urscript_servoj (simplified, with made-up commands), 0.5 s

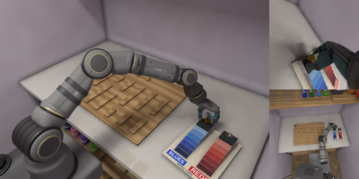R joints -3 56 -43 72 7 38 51, 565 -293 57, 0 0 -100, 28 -96 0, 22, tips 12 16 104, 13 63 105, 5 37 59. Torso joints 514. Base. Camera -25 -444 651, 58 53 -62, 65 -76 -4
servoj([-0.0533, 0.9698, -0.7573, 1.2562, 0.1293, 0.6633, 0.8945])
rq_move(186)
set_thumb([0.012, 0.016, 0.104])
set_index([0.013, 0.063, 0.105])
set_middle([0.005, 0.037, 0.059])
set_torso([0.514])
set_base([0.000, 0.000, 0.0000])

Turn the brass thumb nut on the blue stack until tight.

servoj([0.5379, 0.7419, -0.0309, 1.4099, 0.1570, 0.3522, -0.1845])
rq_move(185)
set_thumb([0.012, 0.015, 0.104])
set_middle([0.005, 0.037, 0.061])
set_base([0.000, 0.000, 0.0001])
